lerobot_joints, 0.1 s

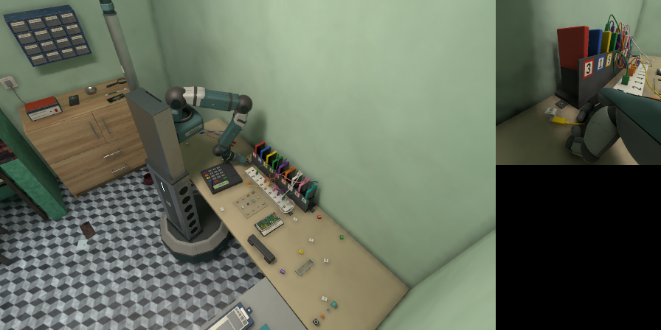R joints 40 94 118 -84 55, 362 -202 -3, 63 11 -77, 17 -99 0, 4, tips 18 33 106, 19 59 107, 6 44 74. Torso joints 806. Base. Camera -541 -1028 1249, 51 46 -73, 68 -73 1
{"j1.pos": 39.6, "j2.pos": 94.1, "j3.pos": 117.6, "j4.pos": -83.9, "j5.pos": 54.6, "grip.pos": 4, "thumb_x.pos": 18.2, "thumb_y.pos": 32.6, "thumb_z.pos": 105.6, "index_x.pos": 18.5, "index_y.pos": 58.9, "index_z.pos": 106.8, "middle_x.pos": 6.2, "middle_y.pos": 43.7, "middle_z.pos": 73.7, "t1.pos": 806.3, "forward.pos": 0.0, "left.pos": 0.0, "turn_left.pos": 0.0}

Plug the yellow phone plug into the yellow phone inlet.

{"j1.pos": 39.6, "j2.pos": 94.2, "j3.pos": 117.4, "j4.pos": -83.7, "j5.pos": 54.5, "grip.pos": 0, "thumb_x.pos": 18.1, "thumb_y.pos": 37.6, "thumb_z.pos": 104.6, "index_x.pos": 19.5, "index_y.pos": 54.9, "index_z.pos": 105.8, "middle_x.pos": 6.2, "middle_y.pos": 43.7, "middle_z.pos": 70.7, "t1.pos": 806.2, "forward.pos": -0.1, "left.pos": 0.0, "turn_left.pos": 0.0}
